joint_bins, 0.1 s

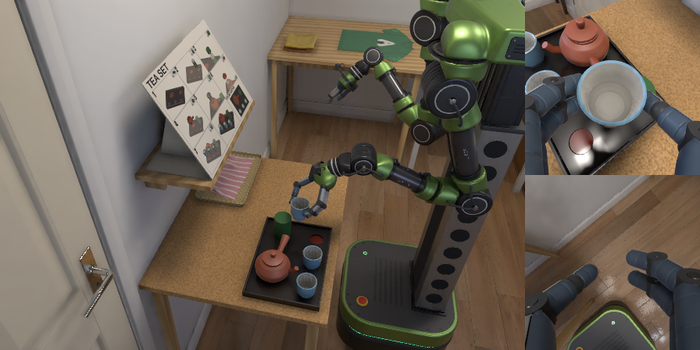R joints 38 -18 145 42 -97 93, 383 -359 151, 41 -29 -87, -57 -82 0, 28, tips 0 -23 146, 12 22 146, -12 22 147. L joints 4 -30 143 2 -53 116, 419 319 148, 49 59 -64, 76 -64 0, 49, tips 0 33 145, 12 -34 146, -12 -33 146. Torso joints 573. Base. Camera 314 1288 1070, 17 -75 -64, -98 -22 0

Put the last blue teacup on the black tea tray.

128 128 128 128 128 128 57 128 128 128 128 128 128 128 128 128 127 118 122 128 144 128 70 128 128 128 128 128 128 128 128 128 128 128 128 128
